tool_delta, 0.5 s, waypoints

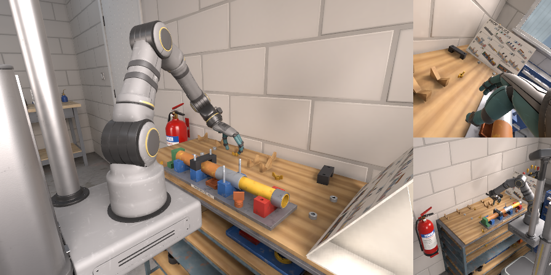R 93 281 790, 21 97 14, 68 -5 -73, 52, tips 12 7 105, 18 71 105, 4 71 105. Base. Camera 411, -1 28 96, 100 4 0

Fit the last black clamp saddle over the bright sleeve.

R630659542502501490501t500500500i500500500m500500500 B500500500
